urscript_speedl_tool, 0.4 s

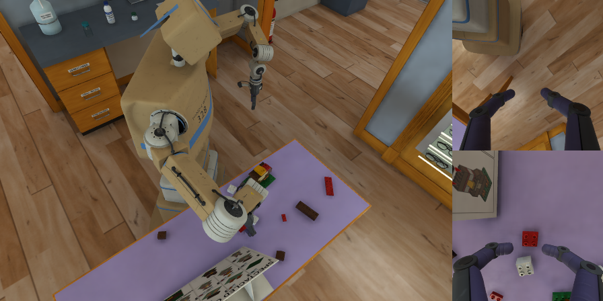R 85 1106 440, 0 100 0, -63 0 78, 43, tips 0 -30 130, 0 29 131. L 161 1054 1096, 0 100 0, 2 0 100, 43, tips 0 31 146, 0 -29 147. Base. Camera 1861, 2 80 60, 100 -2 0

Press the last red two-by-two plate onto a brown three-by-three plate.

speedl(in_tool([-0.005, 0.004, 0.006, 0.00, 0.00, 0.00]), a=5) # right
rq_move(168) # right
set_thumb([0.000, 0.000, 0.000]) # right
set_index([0.000, 0.000, 0.000]) # right
speedl(in_tool([0.000, 0.000, 0.000, 0.00, 0.00, 0.00]), a=5) # left
rq_move(166) # left
set_thumb([0.000, 0.000, 0.000]) # left
set_index([0.000, 0.000, 0.000]) # left
set_base([0.000, 0.000, 0.000])
